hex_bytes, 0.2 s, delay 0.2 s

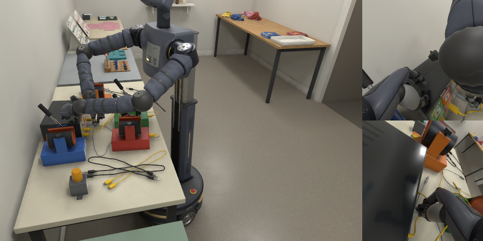R -480 874 1371, -6 98 -19, 11 20 97, 0, tips 13 44 125, 27 48 125, 5 52 127, -10 40 61, -21 39 55. L -551 762 1253, -11 89 44, 90 28 -34, 23, tips 14 -30 123, 24 -69 126, 6 -68 125, -10 -40 66, -22 -39 60. Base. Camera 1711, 2 52 85, 100 -4 0

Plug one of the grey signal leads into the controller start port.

7F880A7FD800800800FFF8008008008008008008008008008018017EB7FF80D7FA80A7F87FF80080080093D80C810801800800800800800800800800800800800800800800800
